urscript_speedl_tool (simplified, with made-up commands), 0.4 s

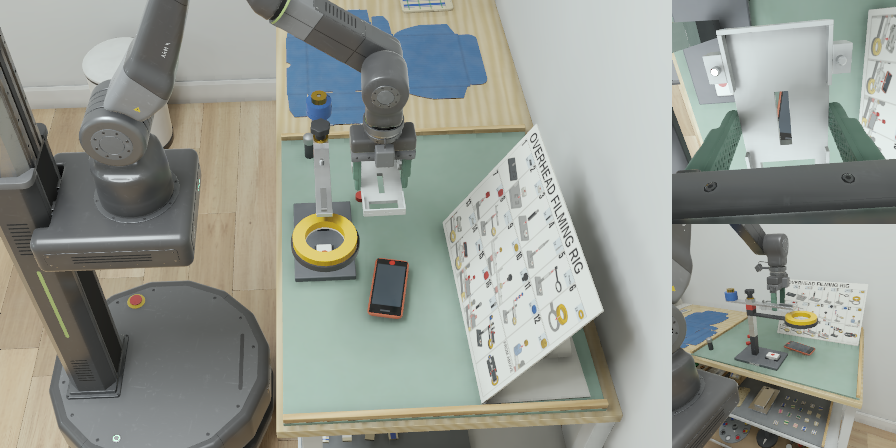R 74 1063 1039, 1 100 0, 100 -1 6, 73. Base. Camera 1285, -1 75 66, 100 1 0

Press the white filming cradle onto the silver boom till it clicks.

speedl(in_tool([-0.102, -0.075, -0.166, -0.01, 0.01, 0.02]), a=5)
rq_move(108)
set_base([0.000, 0.000, 0.000])
